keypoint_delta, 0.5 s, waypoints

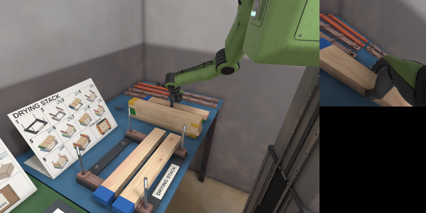R 103 560 1004, 0 100 0, 45 0 89, 52, tips 15 13 124, 24 80 125, 6 79 125, -10 40 60. Base. Camera 609, 1 50 87, 100 -3 0

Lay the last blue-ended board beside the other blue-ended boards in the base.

R495440500513505533500495506t502528494i499485498m500484496r500501497 B500500500
